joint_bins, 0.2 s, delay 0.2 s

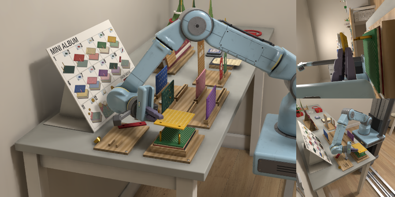R joints -18 56 10 85 12 129 76, 444 347 86, -83 56 -2, 7 6 -100, 3. Torso joints 418. Camera 22 1585 683, 32 -87 -38, -94 -34 -2

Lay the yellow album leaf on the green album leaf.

128 132 128 128 128 126 126 0 128
